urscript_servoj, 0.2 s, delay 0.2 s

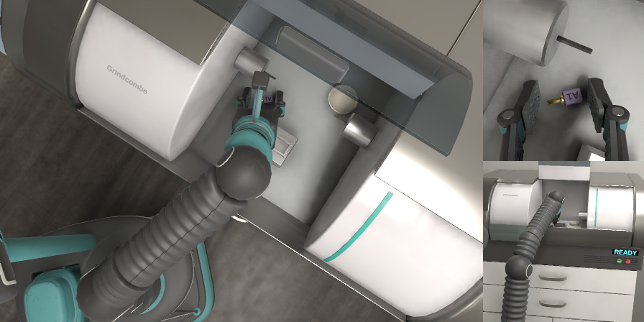R joints -26 7 54 26 83 140, 495 326 1057, 30 62 -72, 93 -35 8, 46. Torso joints 138. Camera 403 107 1905, 3 13 -99, 98 -21 1
servoj([-0.4578, 0.1212, 0.9506, 0.4478, 1.4414, 2.4404])
rq_move(133)
set_torso([0.138])

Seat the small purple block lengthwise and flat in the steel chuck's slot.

servoj([-0.4130, 0.2383, 0.7649, 0.5588, 1.6502, 2.3812])
